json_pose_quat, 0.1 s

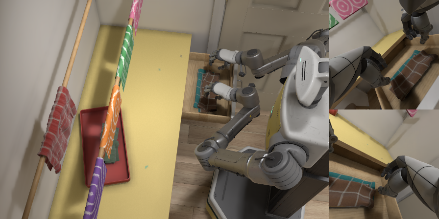R 401 -422 765, 33 -8 -94, 92 -21 34, 32, tips 15 27 134, 25 75 135, 6 75 135, -11 76 132. L 377 -247 767, 33 -10 -94, -90 26 -35, 32, tips 15 -26 134, 25 -74 135, 6 -74 135, -12 -75 132. Base. Camera 345 764 2441, 13 -46 -88, -96 -27 0
{"right": {"position": [0.401, -0.422, 0.765], "rotation": [0.135, 0.770, 0.614, 0.107], "gripper": 0.032, "thumb": [0.015, 0.027, 0.134], "index": [0.025, 0.075, 0.135], "middle": [0.006, 0.075, 0.135], "ring": [-0.011, 0.076, 0.132]}, "left": {"position": [0.377, -0.247, 0.767], "rotation": [0.105, -0.594, 0.785, -0.141], "gripper": 0.032, "thumb": [0.015, -0.026, 0.134], "index": [0.025, -0.074, 0.135], "middle": [0.006, -0.074, 0.135], "ring": [-0.012, -0.075, 0.132]}, "base": [0.000, 0.000, 0.000]}

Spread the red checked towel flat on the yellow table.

{"right": {"position": [0.408, -0.421, 0.784], "rotation": [0.164, 0.765, 0.609, 0.133], "gripper": 0.033, "middle": [0.006, 0.076, 0.135]}, "left": {"position": [0.384, -0.246, 0.786], "rotation": [0.131, -0.589, 0.780, -0.169], "thumb": [0.015, -0.027, 0.134], "ring": [-0.012, -0.076, 0.132]}}
